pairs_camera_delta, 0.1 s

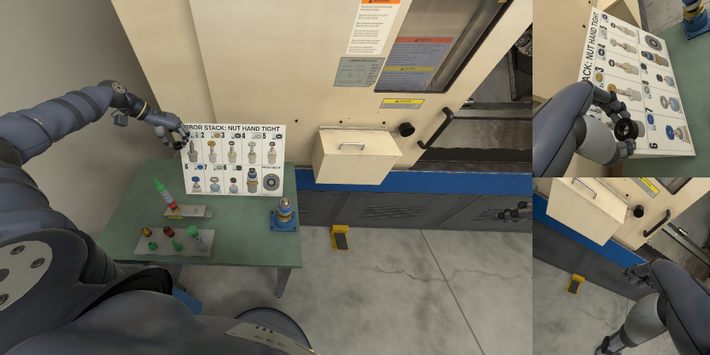R 472 125 358, 0 64 77, 21 -75 63, 96, tips 15 -12 123, 21 106 124, 4 106 125, -13 107 122, -28 104 102. L -322 -122 700, 0 64 77, -95 24 -20, 26, tips 15 -25 124, 24 -66 125, 6 -67 125, -10 -43 56, -22 -42 51. Base. Head 22 50. Camera 700, 0 -64 -77

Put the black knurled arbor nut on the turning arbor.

R: position x=+0 y=+0 z=+0 thumb thumb_x=+0 thumb_y=+0 thumb_z=+0 ring ring_x=+0 ring_y=+0 ring_z=+0 little little_x=+0 little_y=+0 little_z=+0 | L: position x=+54 y=+7 z=-1 rotation rx=+0.0 ry=-0.6 rz=-0.8 grip=-15 thumb thumb_x=+2 thumb_y=-22 thumb_z=-6 index index_x=-2 index_y=+11 index_z=-4 middle middle_x=+0 middle_y=+10 middle_z=-3 ring ring_x=+0 ring_y=+0 ring_z=+0 little little_x=+1 little_y=+1 little_z=+1
